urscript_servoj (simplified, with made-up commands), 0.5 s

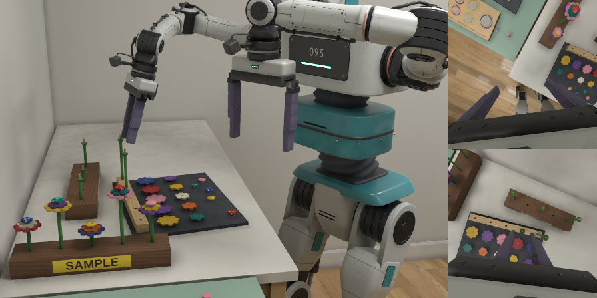R joints 117 60 -119 105 88 -73 57, 509 -337 182, 25 -6 -97, -23 -97 0, 39. L joints 113 33 -96 95 -71 95 -108, 460 138 281, 0 0 -100, 17 -99 0, 128. Torso joints 380. Camera 1198 937 602, -60 -74 -30, -78 62 1
right: servoj([2.0373, 1.0468, -2.0782, 1.8375, 1.5395, -1.2750, 0.9995])
right: rq_move(178)
left: servoj([1.9640, 0.5711, -1.6701, 1.6503, -1.2331, 1.6576, -1.8917])
left: rq_move(0)
set_torso([0.380])

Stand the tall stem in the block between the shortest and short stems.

right: servoj([2.0053, 1.0424, -2.0828, 1.8233, 1.5226, -1.2462, 0.9969])
right: rq_move(190)
